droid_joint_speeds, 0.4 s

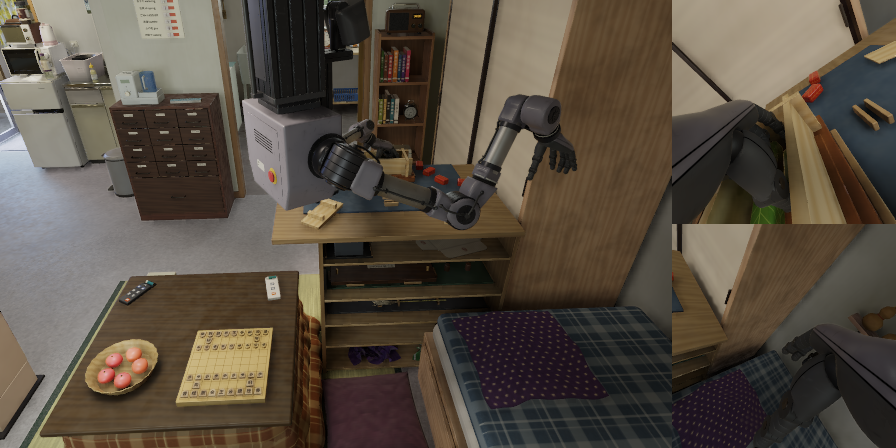R joints 58 26 95 27 -115 2, 593 -425 391, 0 0 -100, 100 0 0, 96, tips 15 -12 123, 26 105 124, 5 106 125, -16 106 122, -40 102 103. L joints 44 23 54 50 -59 -42, 703 417 83, 22 -12 -97, -90 36 -25, 47, tips 15 -4 124, 24 -88 126, 5 -44 74, -11 -40 66, -27 -38 60. Torso joints 782. Base. Camera -506 -1074 914, 44 73 -52, 85 -52 -1

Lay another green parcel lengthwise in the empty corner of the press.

[0.00, 0.00, 0.00, 0.00, 0.00, 0.00, 0.00, 0.000, 0.000, 0.000, 0.000, 0.000, 0.000, 0.000, 0.000, 0.000, 0.000, 0.000, 0.000, 0.000, 0.000, 0.000, -0.09, 0.07, 0.05, 0.31, 0.17, -0.14, 0.67, 0.000, -0.027, 0.000, -0.004, 0.033, 0.000, 0.000, 0.000, 0.000, 0.000, 0.000, 0.000, 0.000, 0.000, 0.000, 0.000, 0.000, 0.000, 0.000]
